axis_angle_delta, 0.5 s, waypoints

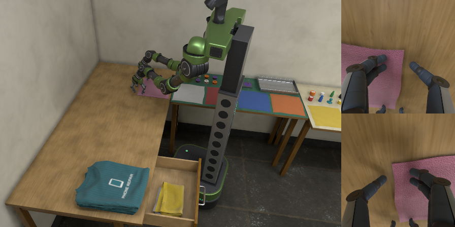R 666 -324 787, -6 4 -100, -97 -26 5, 49, tips 0 -33 146, 12 32 146, -12 32 147. L 616 -125 786, -3 -6 -100, 97 25 -5, 49, tips 0 34 146, 12 -32 147, -12 -32 147. Base. Camera -242 1482 2113, 25 -72 -65, -93 -37 5

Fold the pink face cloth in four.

right position: -0.3 0.0 -1.1; rotation: -0.33 -0.20 0.92 0.5; gripper: 4.1; thumb: 0.0 0.4 0.0; index: 0.0 -0.3 0.0; middle: 0.0 -0.4 0.0
left position: -0.2 -0.1 -1.0; rotation: 0.71 -0.58 0.40 0.4; gripper: 3.3; thumb: 0.0 -1.0 -0.3; index: 0.0 0.8 -0.2; middle: 0.0 0.8 -0.2
base: 0.0 0.0 0.0
